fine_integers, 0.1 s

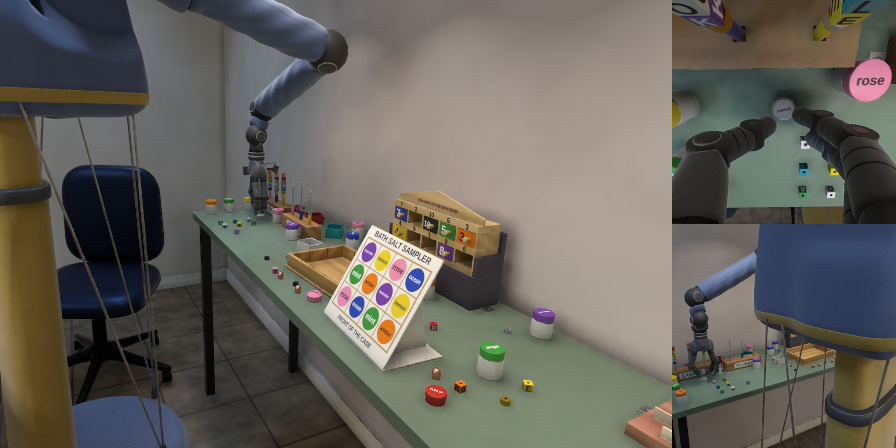R 640 63 47, 0 -1 -100, -33 -94 1, 26, tips 0 -20 176, 15 19 178, -15 38 178. Base. Camera -338 -1343 442, 68 68 -26, 72 -70 4
64019,6279,4689,30913,-5270,37,2634,0,-2040,17616,1517,1865,17770,-1517,3824,17816,0,0,0

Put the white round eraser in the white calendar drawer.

64016,6238,4201,30941,-5252,42,2141,0,-2072,17627,1517,1903,17783,-1517,2623,17816,3,-1,4
